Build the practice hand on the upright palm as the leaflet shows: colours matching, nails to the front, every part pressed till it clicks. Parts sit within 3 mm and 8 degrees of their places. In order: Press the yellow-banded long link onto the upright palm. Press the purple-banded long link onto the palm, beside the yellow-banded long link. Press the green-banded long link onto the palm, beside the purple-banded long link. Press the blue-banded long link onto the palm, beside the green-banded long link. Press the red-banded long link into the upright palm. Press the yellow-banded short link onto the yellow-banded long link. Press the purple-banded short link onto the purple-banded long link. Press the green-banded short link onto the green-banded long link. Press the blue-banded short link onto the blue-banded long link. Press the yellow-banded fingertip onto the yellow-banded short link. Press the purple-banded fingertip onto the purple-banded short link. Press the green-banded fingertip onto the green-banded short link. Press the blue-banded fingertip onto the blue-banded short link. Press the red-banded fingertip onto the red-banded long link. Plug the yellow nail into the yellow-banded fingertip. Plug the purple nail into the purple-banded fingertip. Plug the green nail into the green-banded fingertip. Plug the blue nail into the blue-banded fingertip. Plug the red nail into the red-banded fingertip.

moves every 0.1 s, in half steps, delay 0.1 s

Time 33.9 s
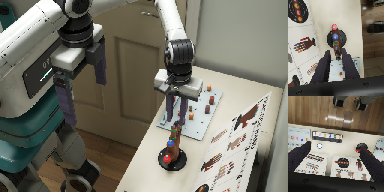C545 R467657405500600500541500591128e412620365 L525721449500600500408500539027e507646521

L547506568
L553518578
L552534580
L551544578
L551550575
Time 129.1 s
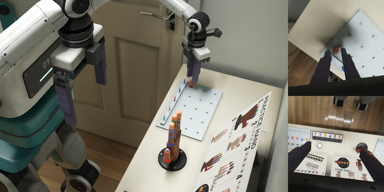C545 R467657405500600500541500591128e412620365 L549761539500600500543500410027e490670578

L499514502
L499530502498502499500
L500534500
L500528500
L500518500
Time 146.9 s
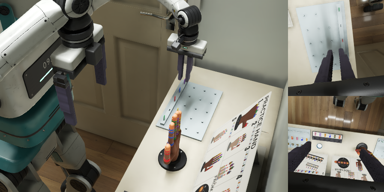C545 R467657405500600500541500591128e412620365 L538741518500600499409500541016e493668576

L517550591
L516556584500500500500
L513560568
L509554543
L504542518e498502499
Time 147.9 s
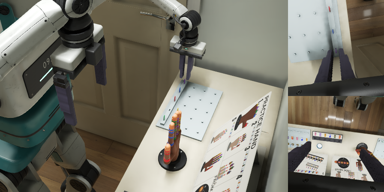C545 R467657405500600500541500591128e412620365 L542761541500600500409500542016e484673584

L500526500500498500500
L500524500
L500512500
L500504500
hold
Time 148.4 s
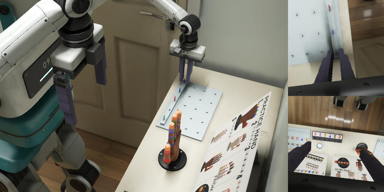C545 R467657405500600500541500591128e412620365 L542765541500600500409500541016e485674583

L500500500500500500484
hold
hold
hold
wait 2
L500480500
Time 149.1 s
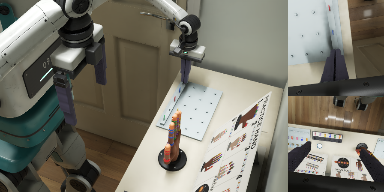C545 R467657405500600500541500591128e412620365 L542765541500600500409500541001e485674583

L499460497
L498440483
L494428465
L489430440
L484438421
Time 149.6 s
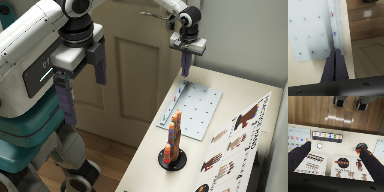C545 R467657405500600500541500591128e412620365 L541753537500600500409500541001e484673584

L481444413
L480444410e537472461
L481444408e537466456
L480444410500498500500
L482444411
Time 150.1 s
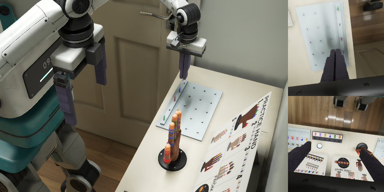C545 R468657405500600500541500591128e412620365 L537737514500600500409500541001e493666575

L482444411
L483444409
L482444411
L480444410
L480444410e522460425
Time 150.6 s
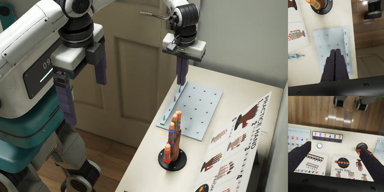C545 R468657405500600500541500591128e412620365 L532721489500600500408500540001e503657558

L481446408499498502500
L481450408
L482468406
L484484407
L485498426
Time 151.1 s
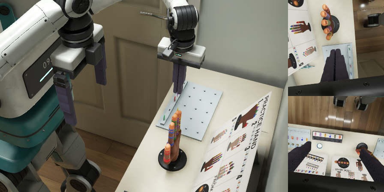C545 R467657405500600500541500591128e412620365 L526708464500600500408499539001e507648536

L488504450
L494502477
L499500493
hold
hold
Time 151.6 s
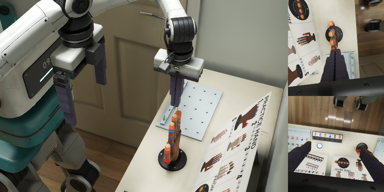C545 R467657405500600500541500591128e412620365 L524708452500600500408500539001e508648525

L502516501
L502530501
L502526501
L503514499e500498500
L503510499
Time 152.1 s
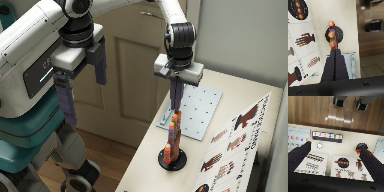C545 R468657405500600500541500591128e412620365 L524712452500600500408500539001e509650525

L501510498
L500512500
L500510500
L500508500
L500508500
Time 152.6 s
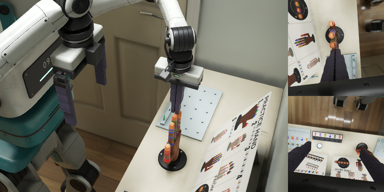C545 R467657405500600500541500591128e412620365 L524715452500600500408500539001e509650525

hold
hold
L500502500
L500498500
hold
hold
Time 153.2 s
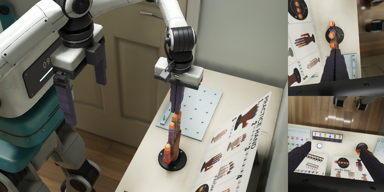C545 R468657405500600500541500591128e412620365 L524715452500600500408500539001e509650525

hold
L500498500500500500515
L500500500
hold
hold
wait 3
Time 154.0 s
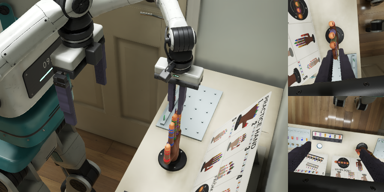C545 R467657405500600500541500591128e412620365 L524715452500600500408500539016e509650525

L499480502
L499460506
L498464524
L495484547
L491516568500502500500
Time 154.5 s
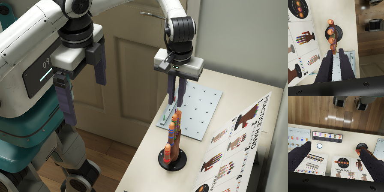C545 R467657405500600500541500591128e412620365 L524709457500600500408500539016e508648530

L488546577
L490572574
L491586563
L492594557502502501500e493536551
L493596555
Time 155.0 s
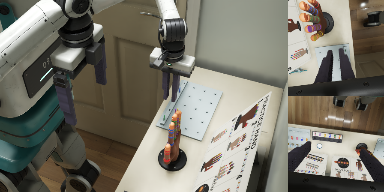C545 R468657405500600500541500591128e412620365 L521725474500600500409500540016e507655547

L493594555500502500500
L490594556
L491594550
L494590540
L497572523500502500500
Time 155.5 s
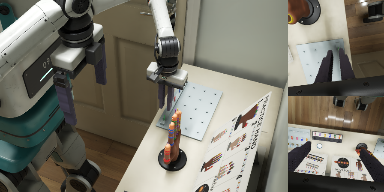C545 R467657405500600500541500591128e412620365 L519751488500600500409500542016e504667559

L499552511
L501526503e502504496
hold
hold
hold
